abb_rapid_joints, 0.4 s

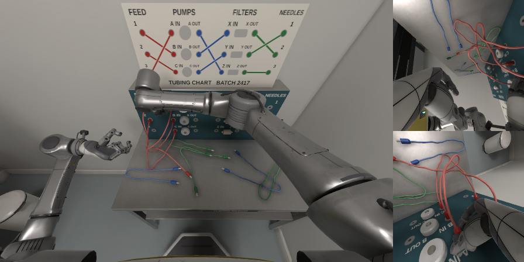R joints 84 7 -71 77 52 -88 -31, 696 135 270, 63 -54 -56, -2 71 -70, 5, tips 17 37 123, 19 67 124, 7 49 67, -11 47 60. L joints 3 37 12 96 -60 93 -51, 477 286 292, 30 -84 44, 29 53 80, 17, tips 16 -28 122, 17 -74 123, 7 -47 80, -11 -44 71. Torso joints 786. Base. Head 0 46. Camera 136 4 686, 69 0 -72, 0 -100 0
T_ROB_R: MoveAbsJ [84.3,7.1,-71.4,77.4,51.8,-88.3,-31.5], vmax, fine, tool0;
T_ROB_R: g_MoveTo 5.1;
T_ROB_R: Set_thumb [17.3,36.6,122.5];
T_ROB_R: Set_index [18.9,66.8,123.6];
T_ROB_R: Set_middle [6.9,49.1,67.5];
T_ROB_R: Set_ring [-10.9,47.0,60.2];
T_ROB_L: MoveAbsJ [3.0,36.7,12.0,96.3,-60.4,93.0,-51.3], vmax, fine, tool0;
T_ROB_L: g_MoveTo 16.8;
T_ROB_L: Set_thumb [15.9,-27.5,122.0];
T_ROB_L: Set_index [17.4,-73.7,123.5];
T_ROB_L: Set_middle [7.1,-47.3,79.7];
T_ROB_L: Set_ring [-10.7,-43.6,71.2];
Set_torso [786.1];
Set_base [0.0,0.0,0.0];
Set_head [0.0,45.9];

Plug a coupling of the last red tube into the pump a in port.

T_ROB_R: MoveAbsJ [84.7,6.8,-70.8,80.5,51.5,-90.5,-28.8], vmax, fine, tool0;
T_ROB_R: g_MoveTo 18.2;
T_ROB_R: Set_thumb [16.3,27.4,122.6];
T_ROB_R: Set_index [17.8,75.9,123.3];
T_ROB_R: Set_middle [6.9,48.1,73.7];
T_ROB_R: Set_ring [-10.9,45.0,65.2];
T_ROB_L: MoveAbsJ [-4.7,26.7,10.6,106.6,-51.4,78.7,-28.2], vmax, fine, tool0;
T_ROB_L: g_MoveTo 17.2;
T_ROB_L: Set_thumb [16.2,-27.2,121.9];
T_ROB_L: Set_index [17.3,-73.5,123.4];
T_ROB_L: Set_middle [7.1,-47.6,79.5];
T_ROB_L: Set_ring [-10.7,-43.6,71.1];
Set_base [0.2,0.1,0.0];
